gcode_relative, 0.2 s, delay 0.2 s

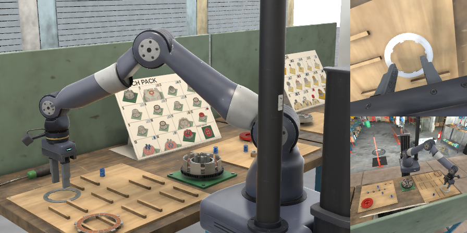R 540 369 914, 0 0 -100, 99 12 0, 46. Base. Camera -747 916 1422, 78 -58 -23, -60 -80 -2

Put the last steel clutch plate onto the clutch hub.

G91 G1 X0.3 Y-0.5 Z-17.4 A-0.5 B-0.2 C2.7 S46.0
